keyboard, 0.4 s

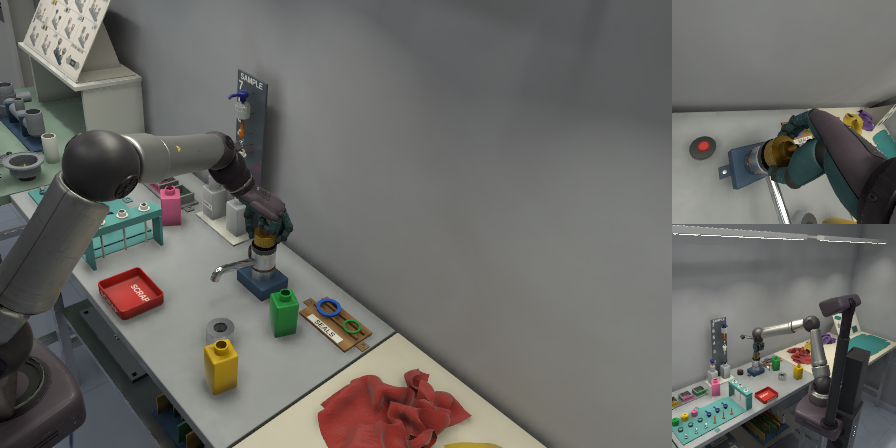R -68 709 990, 0 100 0, 100 0 3, 43, tips 16 17 124, 24 74 126, 6 75 125, -10 40 59, -21 39 54. Base. Camera 857, 7 55 83, 99 -13 0

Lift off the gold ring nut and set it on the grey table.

> a1 q44 x15 thumb 0 1 -1 ring 0 1 -1 little 0 1 -2
